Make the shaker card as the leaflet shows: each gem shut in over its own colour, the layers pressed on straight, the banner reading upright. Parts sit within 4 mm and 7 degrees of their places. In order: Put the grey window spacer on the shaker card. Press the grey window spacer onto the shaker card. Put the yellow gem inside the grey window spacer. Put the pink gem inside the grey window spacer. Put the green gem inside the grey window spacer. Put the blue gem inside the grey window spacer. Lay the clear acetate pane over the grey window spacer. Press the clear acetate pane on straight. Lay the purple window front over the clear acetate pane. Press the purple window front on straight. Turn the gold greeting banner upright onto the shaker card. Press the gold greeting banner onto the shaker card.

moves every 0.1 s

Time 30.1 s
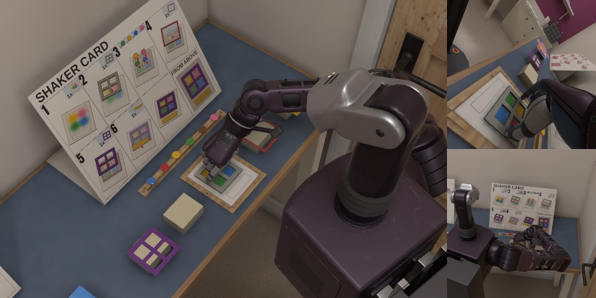C555 R496778433484598513439500420041t513503605i513576606m506537562r492533555l482533550e580724441

Rt500488499i500512498
Rt500490498i500509498
Ri500505499
Rt500497499
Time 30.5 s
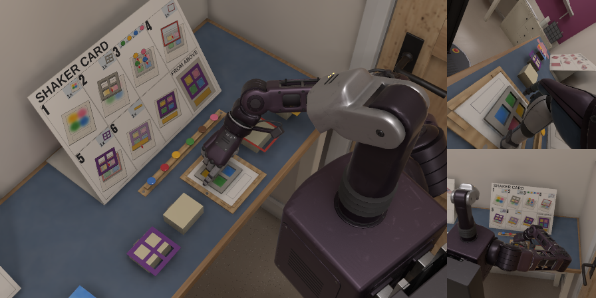C555 R496778433484598513439500420059t513491603i513588604m506537562r492533555l482533550e580724441

hold
hold
hold
R496493501501500501500t500508500i499492500
R489489504t500514496i499489497
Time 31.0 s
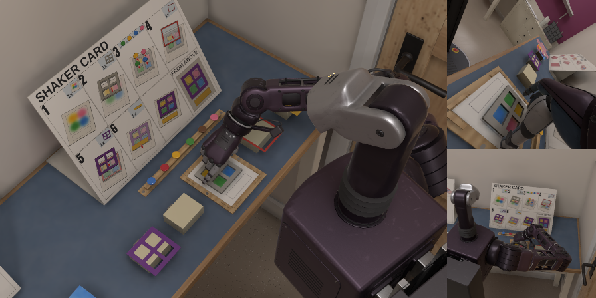C555 R495776434483598513439500420053t513494603i512583605m506537562r492533555l482533550e580723441

R474493511503500504500t500516489i500486490
R460502517504500506500t500513488i501488488
R453507520505500507500t501511491i501490491
R455508520505500507500t501511496i501490496
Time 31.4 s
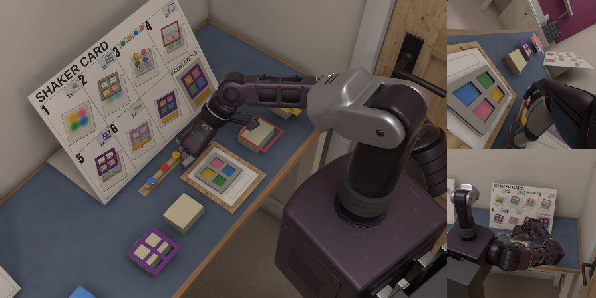C555 R479777441475595518440499420027t513512591i513567592m506537562r492533555l482533550e568725440

R465506516504500506500t501509499i501491499
R476503511503500504500t500504500i500495500
R487501505t500501500i501495500
hold
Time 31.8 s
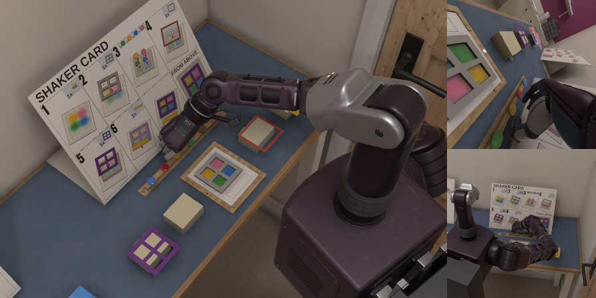C555 R470778445471594520440499420017t514518591i514559592m506537562r492533555l482533550e557726438

R499500499501500501500t500501500
Rt501503500i500499500
Rt500501499i500497499
Rt500506498i501493497m500500498r500501498l501500498
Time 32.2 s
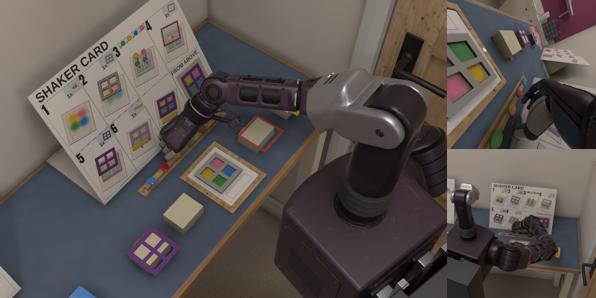C555 R470779445470593521440499420014t514520590i515556591m506537562r492534555l482533550e557726438

Rt500502499i500498499m499500500r500501500l501500500
Rt500501501i499503501m500500501r500500501
R500500499t500499501l500500501
R500504499500501500500m500500501
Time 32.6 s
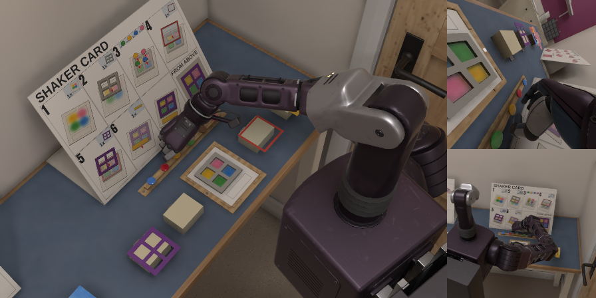C555 R470779445470593521440499420012t514522591i514557591m505537562r492534556l482533550e557726438

R500509498
R500510498
R500509499
hold
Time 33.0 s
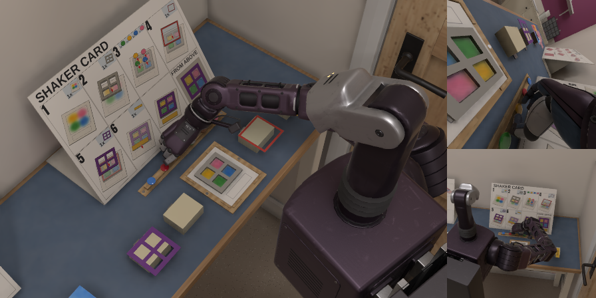C555 R470783445470593521439498421012t514522590i514557591m505537563r492534556l482533550e557727436

hold
hold
Rt501505500i501495500
hold
hold
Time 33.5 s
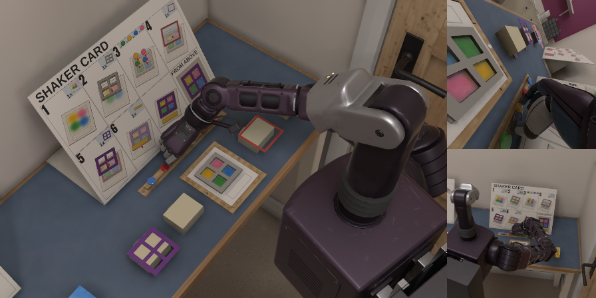C555 R470783445470593521439498421007t515525591i515554592m505537563r492534556l482533550e557728436

Rt500499500i500499500
Rt500500499i500497499m500500499r500500499l500500499
Rt500502498i500496498m500500497r500500497l500500498
hold
Rt501504499i501496499m500500497r500500497l501500498
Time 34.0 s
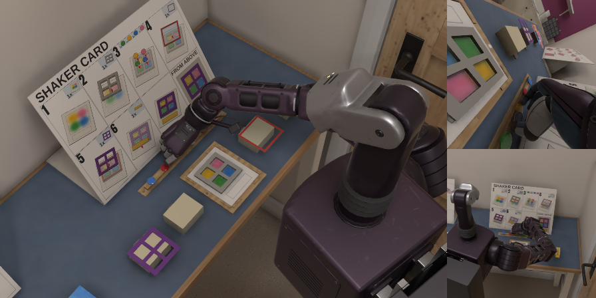C555 R470783445470593521439499421007t514525590i515553591m505537560r492534553l482533549e557728436

Rm500500497l501500498
Rr500500498
Rt500504499m500500497r500500498l500500498
R500498499r500500498
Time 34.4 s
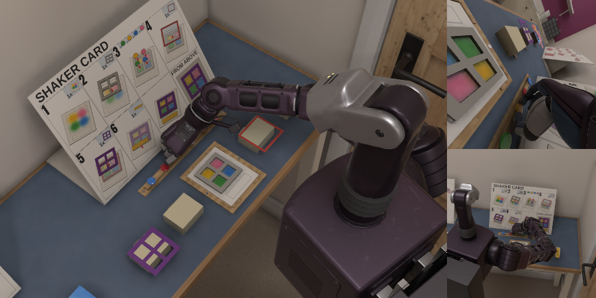C555 R470783445470593521439498421007t515525590i515552591m505537557r492534551l482533546e557728436

R500494499
R503489496i500495498m500501498r500501498l500501499
R510487491e516494508
R522490485499500499500
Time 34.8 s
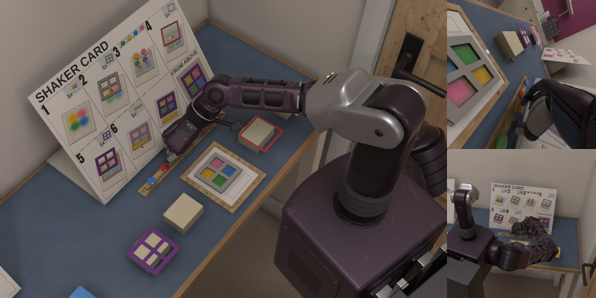C555 R472779444470593521439499421008t514525591i515552592m505538554r492534549l482534545e560726438

R532495479498500498500
R536501476
R533505477499500499500
R524508483499499499500
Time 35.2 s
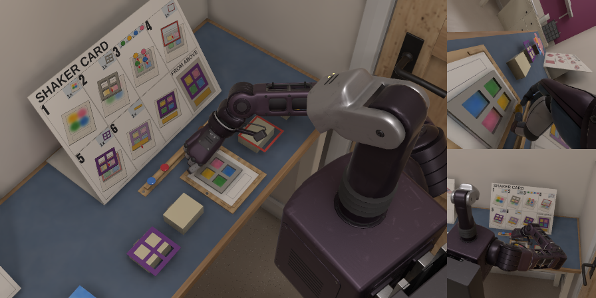C555 R486779435472594520439498421008t514525591i515552592m505538554r492534549l482534545e575726439

R512511491499499499500
R503510496
hold
R499501499
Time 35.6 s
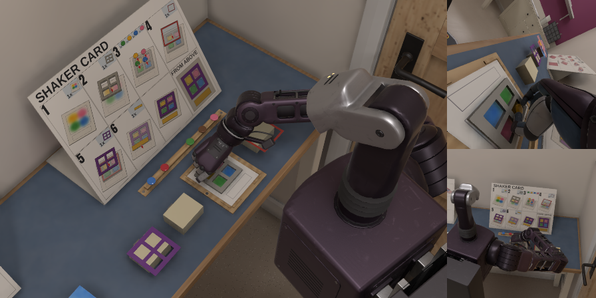C555 R489782433473594519440498420008t514525591i515552592m505538554r492534549l482534545e577728438

hold
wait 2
Rt500502499i500498499
Rt499500500i500499500
Rt500498500i500502500
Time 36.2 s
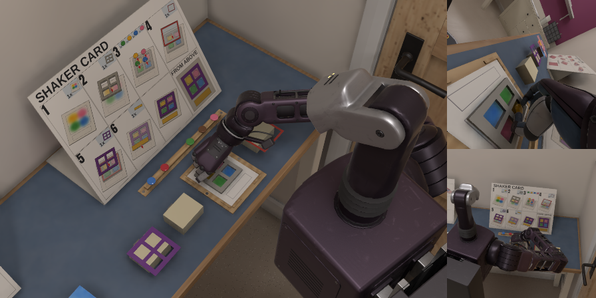C555 R489782433473594519440498420008t514524591i515552592m505538554r492534549l482534545e577728438

Rt500495501i500504500
R500500499t500496500
hold
hold
Ri499501500
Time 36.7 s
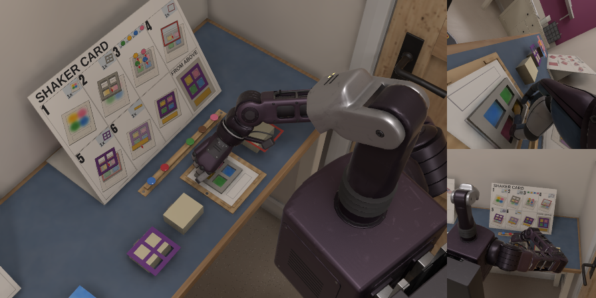C555 R489782433473594519440498420014t514520591i515556592m505538554r492534549l482534545e577728438

R500496501
R500490505
R501488518t500501500i500501500m500499502r500500502l500500501
R503492535m500499505r500500503l500499502
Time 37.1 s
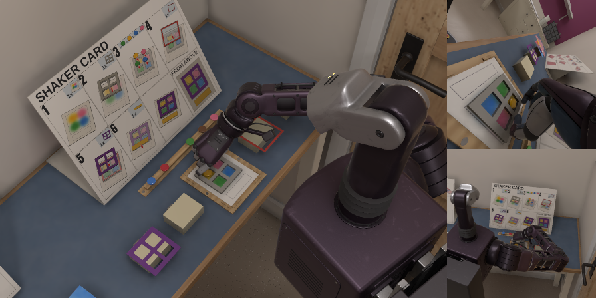C555 R489779438473594519440498420013t514521591i514557592m505537555r492534550l482534545e577726439

R504497549501500501500m500499506l501498503
R504499554m500500505
R505499554502500502500m500500504r500500502l501499502
R505499552
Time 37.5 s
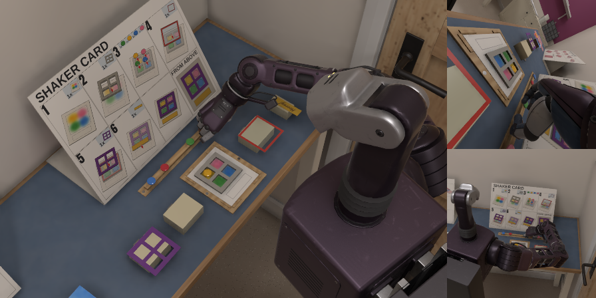C555 R491779461470594520440498420013t514521591i514557592m505536562r492534553l483532548e573724441

R504499544r500500502l500500501
R502499532r500500502
R501499519l500500501
R501499507501500500500
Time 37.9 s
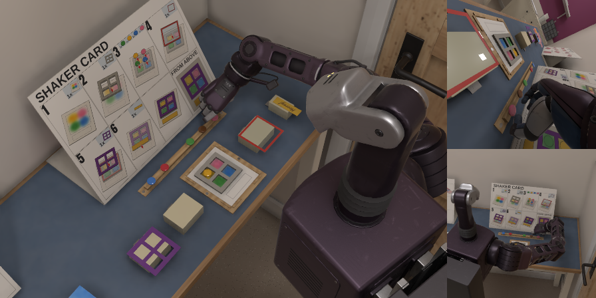C555 R492779473470593520440498420013t514521591i514557592m505536562r492534555l482532549e565721442

Rr500500501l500501501
hold
hold
hold
R499504499501501500500
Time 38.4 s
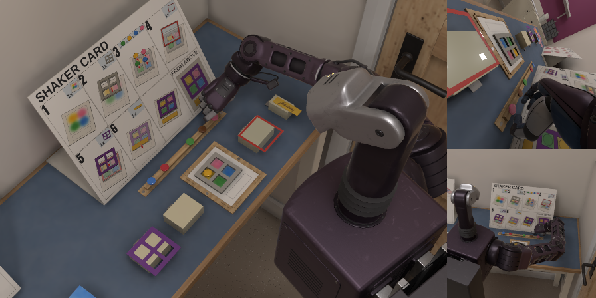C555 R492779473470593520440498420013t514521591i514557592m505536562r492534555l482533550e565721442

R499509499
R500511499
R500508499
R500504499
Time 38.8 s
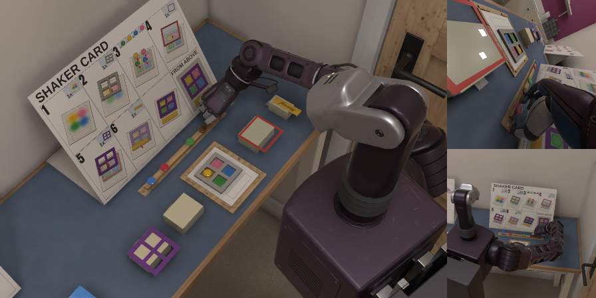C555 R492783473470593521439498421013t514522591i514557592m505536562r492534555l482533550e563723441

hold
hold
Rt501505500i501495500
hold
Ri500495500
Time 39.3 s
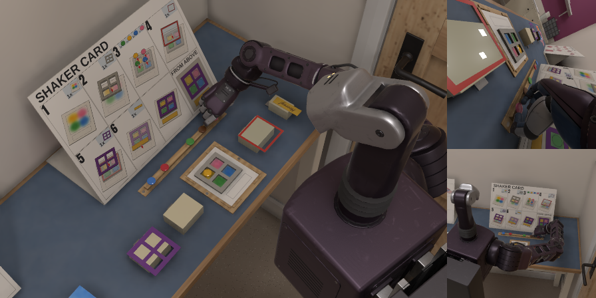C555 R492783473470593521439499421008t514525591i515554591m505536562r492534555l482533550e563723441

Rt500499500
R500501499t500500499i500498499
Rt500502498i501496498m500500497r500500497l500500498
hold
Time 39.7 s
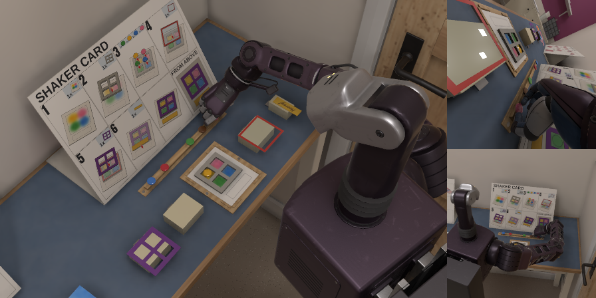C555 R492783473470593521439499421007t514524590i515553591m505536562r492534555l482533550e563723441

Rt501504499i501496499m500500497l501500498
Rm500500497r500500498l501500498
Rr500500498
Rm500500497r500500498l500500498
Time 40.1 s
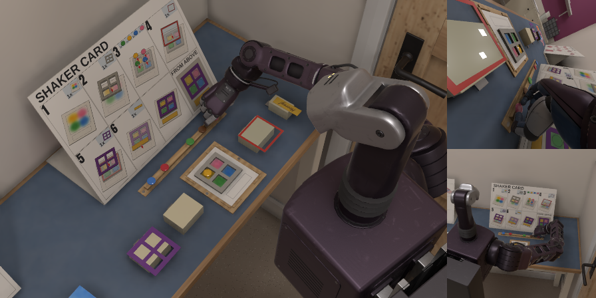C555 R492783473470593521439499421007t514525590i515552591m505537557r492534552l483533547e563723441

R500498499
R500493499m500500498r499500498l500500498
R500489494
R500487485t500502499i500498499m500501499r500501499l500501499e519496504
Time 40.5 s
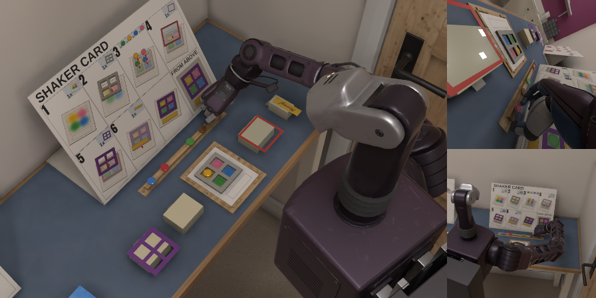C555 R492781473470593521439499421007t515525590i515552591m505537555r492534549l482533545e565722441

R501490471m500501501l500501500
R501495459499500499500r500501501l500501501
R501499451m500500502l500500501
R501500450499499499500
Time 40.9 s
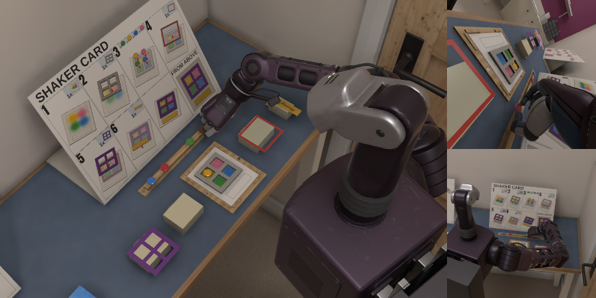C555 R493778458471593521439499421007t515525590i515552591m505537556r492535550l482534545e575723442

R501502452498499499500t500503499i500497499
R501504459498500499500i501496499
R501507471499500499500t500502499i501497499
R501511484
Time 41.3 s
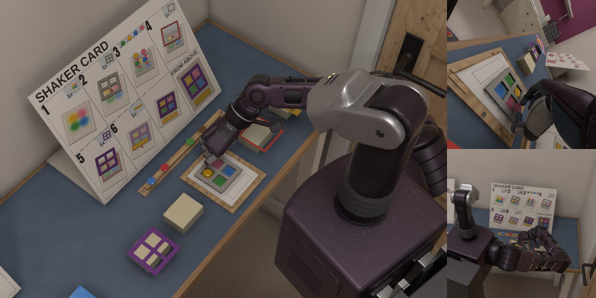C555 R494780442473594520439499421007t515525590i515552592m505537557r492535550l482534545e581725440

R500510494
hold
R499501499
hold
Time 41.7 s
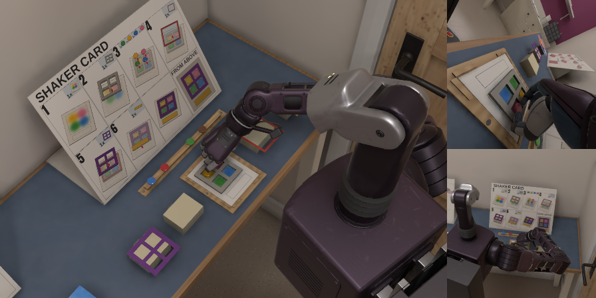C555 R494783440473594519439499421007t515525590i515552592m505537557r492535550l482534545e580726439

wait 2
Rt500501500i500499500
Rt500499500i500499500
Rt500498500i500502500
Rt500496501i500504500
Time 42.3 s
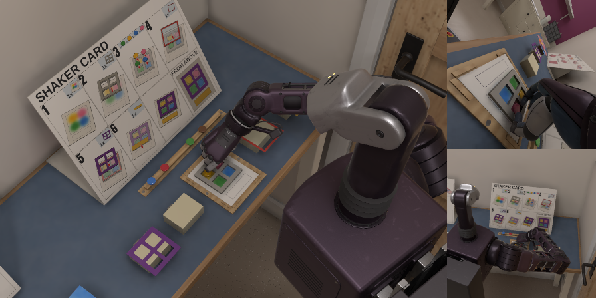C555 R493783440473594519439499420009t515523590i515552591m505537557r492535550l482534545e580726439

Rt500497500
hold
Rt500498500i500502500
hold
R499496500
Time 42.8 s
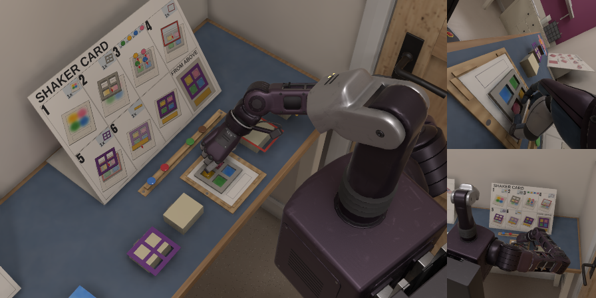C555 R494783440473594519439499420013t514521590i515556591m505537557r492535550l482534545e580726439

R498490501i499502501
R491488507t500501500m500500501r500500501l500500501
R480492517501500501500m500499503r500500502
R472496524m500499504l500500502e469496504
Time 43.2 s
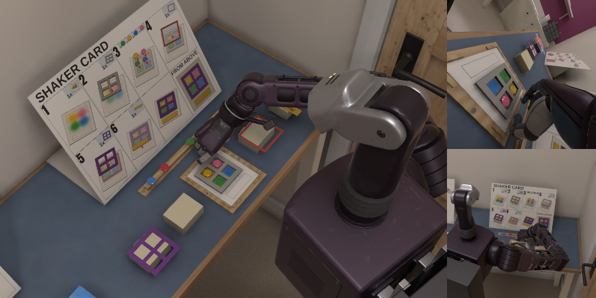C555 R488779445472594520439499420013t514521590i515557592m505537559r492535551l482534546e577725440

R469498527501500502500m500500504r500500502
R474498523
R482499516r500500502l500500501
R489499509501500501500l500500501
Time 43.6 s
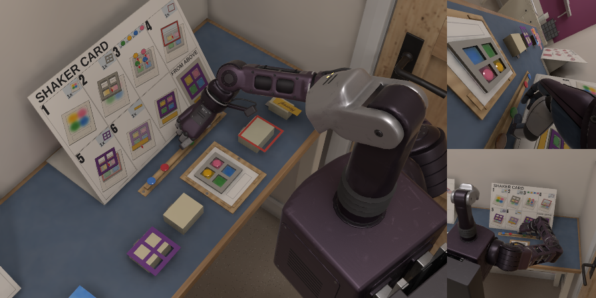C555 R479779454471594520440498420013t514522590i515557592m505537562r492535554l481534548e564724440

R495499503
Rr500499501l501500501
hold
hold
Rr500500501l500499501
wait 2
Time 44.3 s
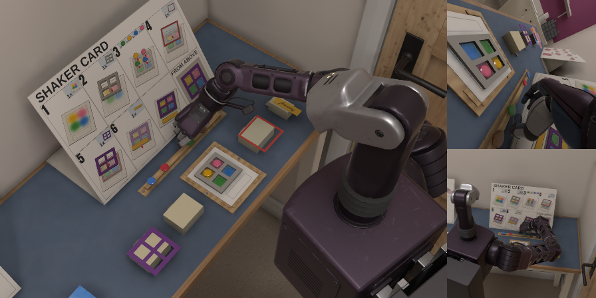C555 R478779455470593520440498420013t514522590i515557592m505537562r492534556l482533550e562724440

R501505500
R501510500
R500511500501500500500
R500508499
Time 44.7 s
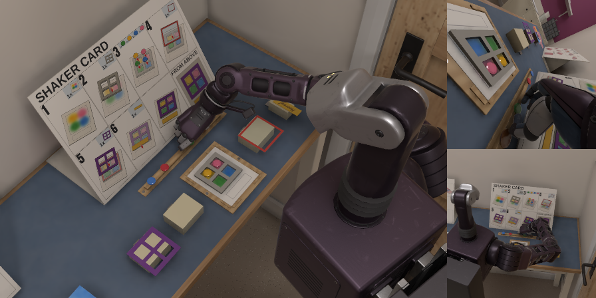C555 R478782455470593521440498420013t514522590i515557592m505537562r492534556l482533550e561725439

R500504499
hold
hold
Rt500505500i500495500
hold
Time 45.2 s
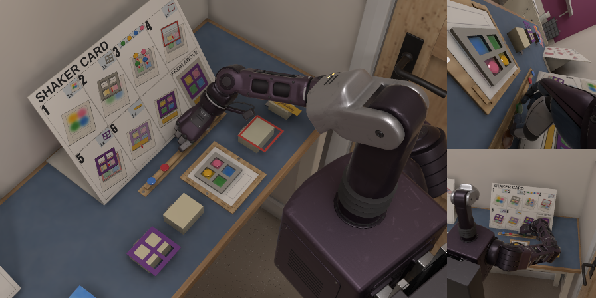C555 R478783455470593521440498420012t514522590i514557592m505537562r492534556l482533550e561726439

Ri500495500
Rt500501500i501495500
Rt500499499i500498499r500500499
Rt501502499i501496498m500500498r500500497l500500498
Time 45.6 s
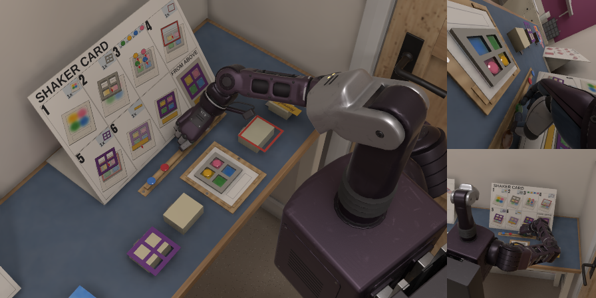C555 R478783455470593521440498420008t514525590i515553592m505537562r492534555l482533550e561726439

Rm500500497l501500498
Rt501504499i501496499
Rm500500497r500500498l501501498
Rr500500498l500500498
Rm500500497r500500498l500500498
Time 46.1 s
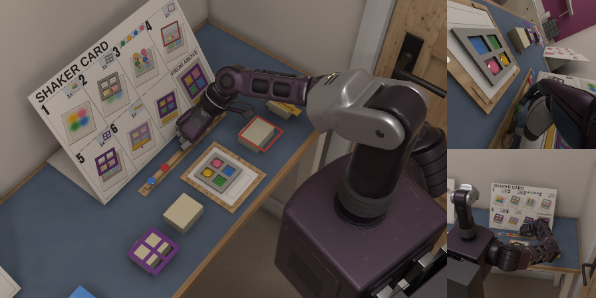C555 R478783455470593521440498420007t514525590i515552591m505537557r492534551l482533547e561726439

R500500499
R500495499m500500498r500500498l500501498
R501489497
R508487485500500499500t500503499i500498499r500501499
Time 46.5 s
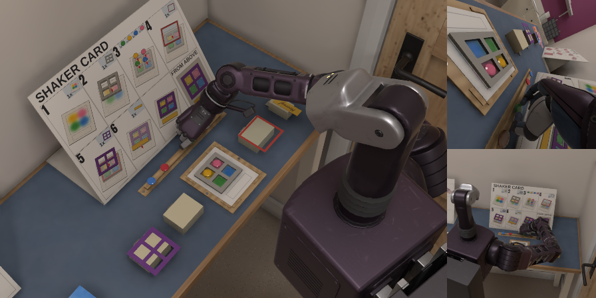C555 R479780454470593521439499420007t515525590i515552592m505537555r492534549l482534545e562725439

R518490471499500498500t500502499m500500501
R526495458498500498500r500501501l500500501e537499503
R529499453498500498500
R529501453498499498500t500503499i500497499m500500501
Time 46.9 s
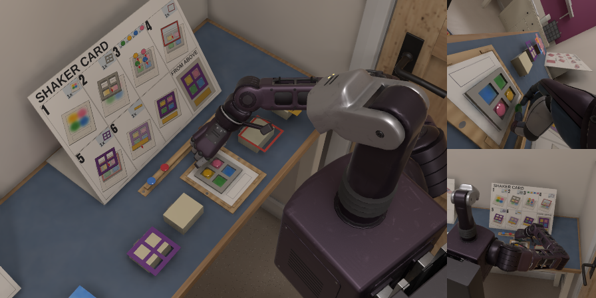C555 R490778438473594520439499420007t515525590i515552592m505537556r492535550l482534545e576725441

R526503458498499498500t500504499
R517509471i501496499m500500499r500500499
R508513485t501505498i501495498l500500499
R502510495t501504498i501496498
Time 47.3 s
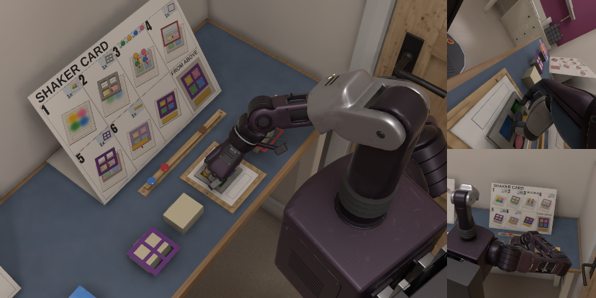C555 R496782428474595518440499420007t515525591i515552592m505537555r492535549l482534545e583726439

R500504498t500503499i500497499
Rm500500501r500500501l500500501
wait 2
Rt500501499i500499499
Rt501500500i500499500m500500499r500500499l500500499
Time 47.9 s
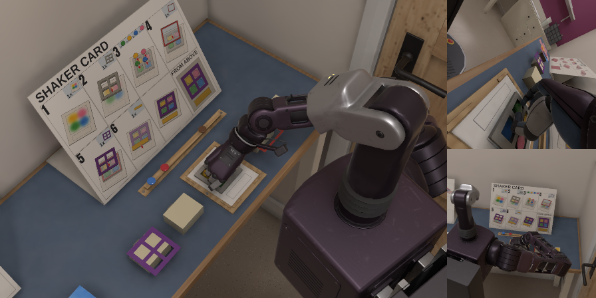C555 R496783428474595518440499420007t515525591i515552592m505537556r492535550l482534546e584727438

Rt500498500i500502500
Rt500495501i500504500
hold
Rt499497500
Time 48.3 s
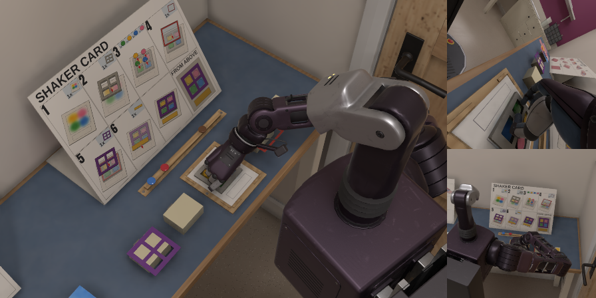C555 R496783428474595518440499420011t514522591i515555591m505537555r492535549l482534545e584727438

Ri499502500
Ri499502501
R497496499t500499500i499502501
R493490499i499502501
R481488499t501501500i500502500m500500502r500500501l500500501
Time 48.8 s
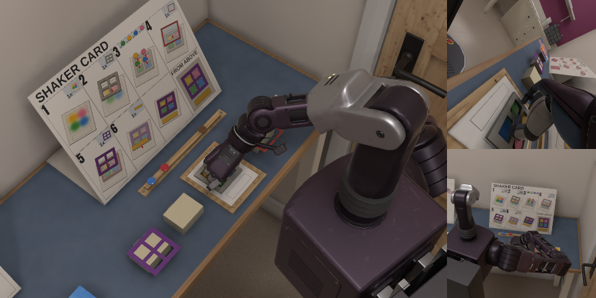C555 R495781428474595518440499420014t514520590i514557592m505537555r492535549l482534545e583726439

R465492499501500501500m500500504r500500503l500500502
R451497499501501502500t500501500i500500499m500500505l500500503
R445499498501501502500m500500504r499500503
R445499498502500502500m500500503r500499503l501499503
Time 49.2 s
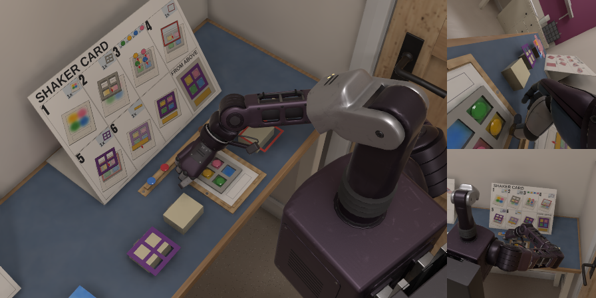C555 R477779428473594519439498420014t514521590i514558591m505537560r492535552l481534547e567728438

R448498498502500502500r500499503
R456499499502500502500
R468499499l500500501
R481499499
